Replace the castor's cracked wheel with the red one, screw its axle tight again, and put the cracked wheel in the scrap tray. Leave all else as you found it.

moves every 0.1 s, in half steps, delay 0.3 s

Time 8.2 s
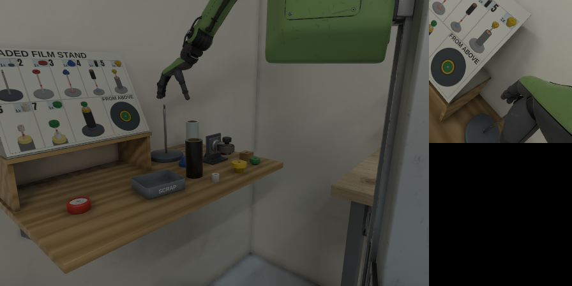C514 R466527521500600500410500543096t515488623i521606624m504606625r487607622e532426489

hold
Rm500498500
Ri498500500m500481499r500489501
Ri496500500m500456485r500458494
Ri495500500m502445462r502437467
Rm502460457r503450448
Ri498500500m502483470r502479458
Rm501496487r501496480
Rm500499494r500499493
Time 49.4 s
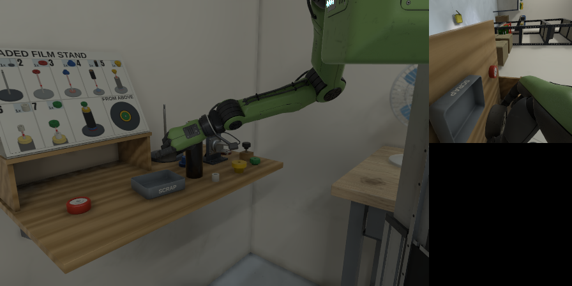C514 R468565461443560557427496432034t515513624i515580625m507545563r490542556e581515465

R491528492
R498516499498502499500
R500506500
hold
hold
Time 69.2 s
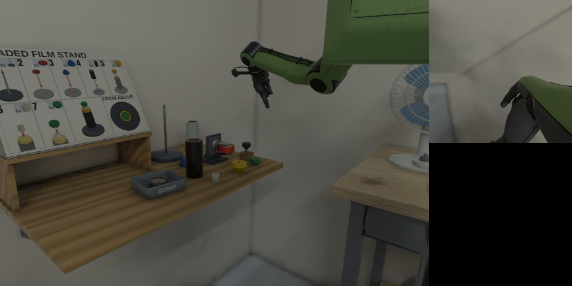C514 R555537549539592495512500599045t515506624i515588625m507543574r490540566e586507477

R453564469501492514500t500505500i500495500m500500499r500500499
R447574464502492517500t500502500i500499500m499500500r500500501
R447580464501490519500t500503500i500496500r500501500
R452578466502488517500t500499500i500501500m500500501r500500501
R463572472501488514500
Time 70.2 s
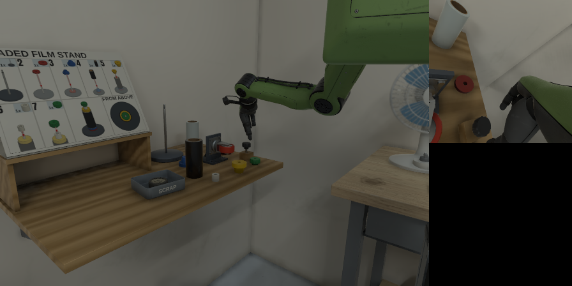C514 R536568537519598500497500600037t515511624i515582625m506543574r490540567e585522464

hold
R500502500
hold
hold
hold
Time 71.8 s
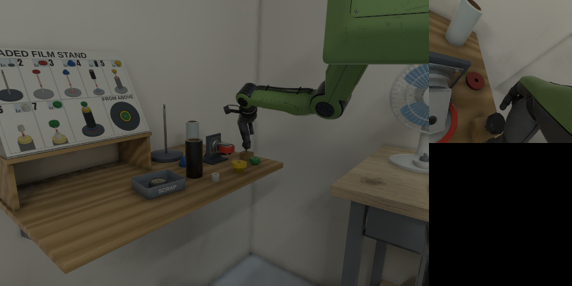C514 R534574536517599502491500600033t515513624i515580626m506543574r490540567e585524462

Rt500504500i500495500
Rt500504500i500495500
R500498500t500504500i500495500
Rt500504500i500494500
Rt500505500i500494500
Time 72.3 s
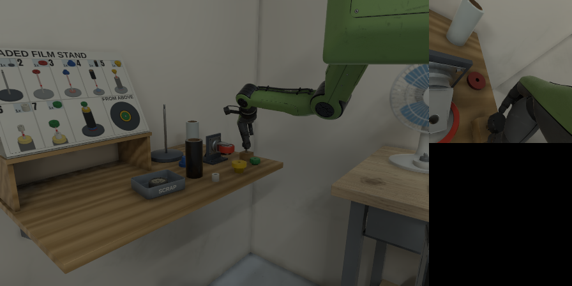C514 R534575536517599502491500600023t515519624i515572626m506543574r490540567e585524462

Rt500501500i500498500
Rt500509498i501491497m500500498r500500498
Rt501517496i502483495m500500497r500500497
Rt502522494i503479493m500500497r500500497
Rm500500497r500500497
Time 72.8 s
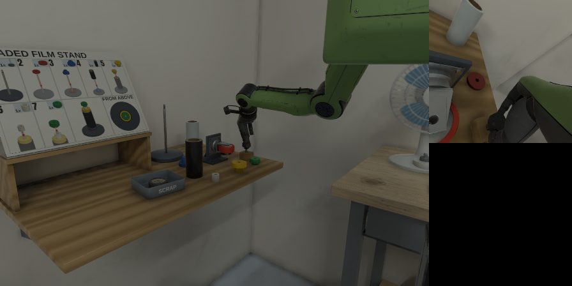C514 R534575536517599502491500600019t515522625i515568626m506543574r490540567e585524462

Rt502523493i504479493m500500497r500500497
Rt501522494m500500497r500500497
R500492500500502500500m500500497r500500497
R500480500500506500500
R499464497500510500500t502522494m500500497r500501497
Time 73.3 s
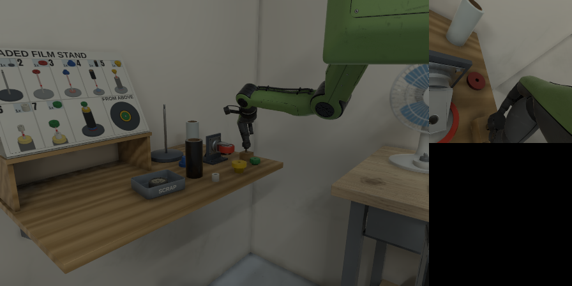C514 R534575536517599502491500600016t515524624i516567625m507543569r490540561e585524462

R497452496500512500500
R486444488m500500497r500501498
R472442477498498499500
R456446464498484499500t503522494m500501498r500501499
R444452453498472499500
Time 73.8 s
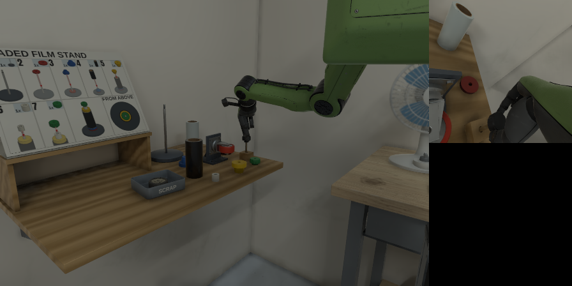C514 R534566536517599501498500600016t515524624i517567625m507544565r490541557e585523464

R435458448498468499500
R436462450500468500500
R448482462500472500500
R465502473500478500500
R480512487500488500500
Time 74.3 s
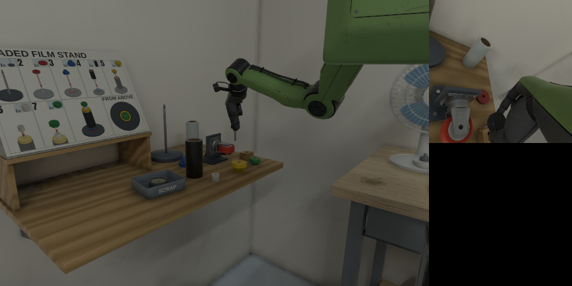C514 R521553525517598504478500598016t516524624i517567625m507544563r490542556e580524462

R491512495499496502500
R498508499
hold
hold
hold
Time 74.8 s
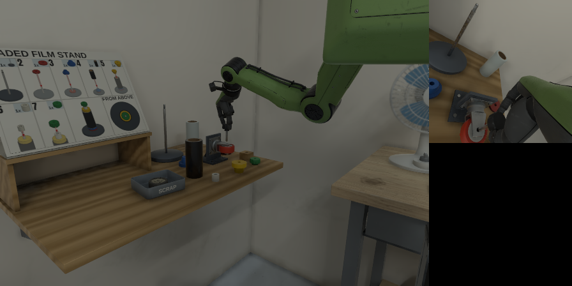C514 R514554520516599506465500594016t516524624i517567625m507545563r490542556e577526459

R500500500502498501500
R500502500
R502504501502498501500
R502508501t503522494i501479493m500501500r500501499
R500510500500498500500
R500512500500496500500
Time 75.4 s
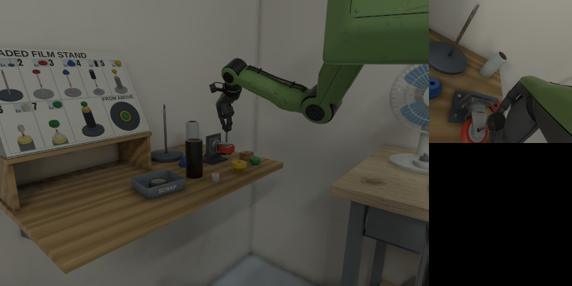C514 R514554520516599507465499594016t516524624i517567625m507545563r490542556e578526459

R500512500
R500510500
R500508500
hold
R501502498
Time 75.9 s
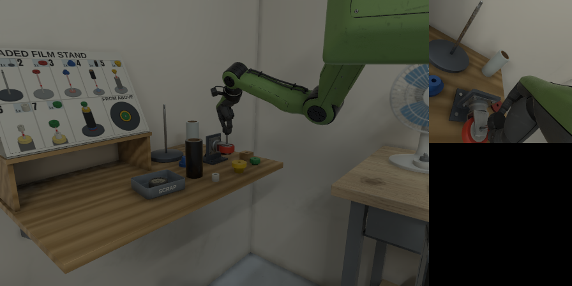C514 R514557521516598508463499593017t517524624i515566625m507545563r490543555e579527458

hold
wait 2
R498502499500498500500t500522494
R500508500
R500516500500498500500
R500520500500496500500
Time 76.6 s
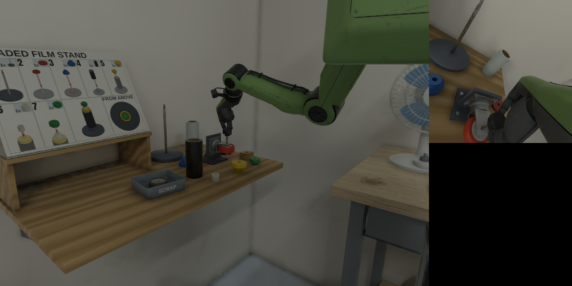C514 R514558520515599508463499593017t517524624i515566625m507545563r490543555e579527458

R500522500500496500500
R500522500500496500500
R498516499
R499510497t499522494
hold
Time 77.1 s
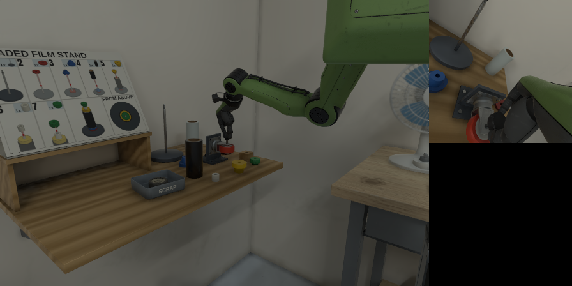C514 R514562521515598508460499592017t517524624i515566625m507545563r490543555e580528457

R500502500
hold
hold
Rt500511497i502489497
R500500500502500501500t500499500i500499500
Rt500498500i500501500
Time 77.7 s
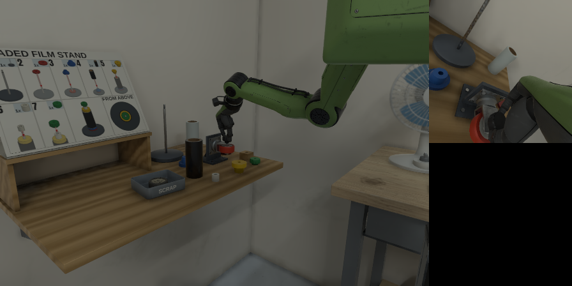C514 R514565520515599508459499591017t516524624i515567625m507545563r490543555e580529456

Rt500498500i500503500
R500500500500500500500t500497500i500504500
R501500498t499493500i500509500m500499503r500499503
R502498488498500499500t499490500i500511500m500499506r500499505
R510498478497502498500t499493500r500499505
R525498480498508499500m500500506r500499505
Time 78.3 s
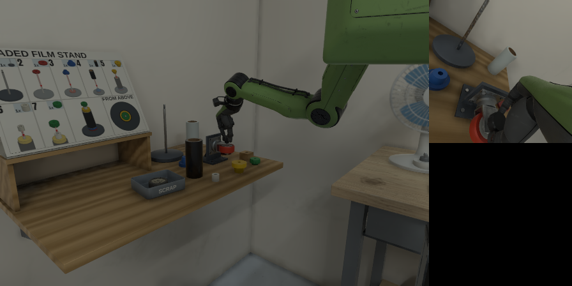C514 R514565521515599509459498591023t516520624i515571626m507545563r490543555e580529456

R538498482500512500500m500499505r500499505
R535500474m500499505r500499504
R523500463498500499500i501496500r500499503
R501500457498490499500
R480500459500482500500i502493500
